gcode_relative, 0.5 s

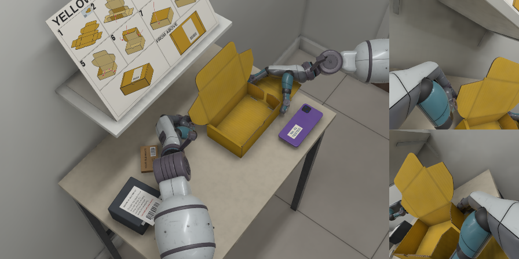R 814 -139 25, -6 95 -32, 100 5 -5, 119, tips 22 -22 146, 30 132 152, 11 132 153. L 900 119 111, 0 -82 -58, -100 -1 2, 0, tips 30 -55 100, 26 -60 154, 8 -54 93. Base. Camera 323 661 1338, 38 -37 -85, -75 -66 -5

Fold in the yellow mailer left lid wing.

T1 G91 G1 X0.0 Y0.0 Z0.0 A0.0 B0.0 C0.0 S115.8
T1 M100 (thumb) 0.0 2.3 1.0
T1 M100 (index) 0.8 -3.9 1.3
T1 M100 (middle) 0.6 -5.0 0.9
T2 G91 G1 X-48.7 Y-28.2 Z11.0 A0.2 B-4.6 C7.0 S0.0
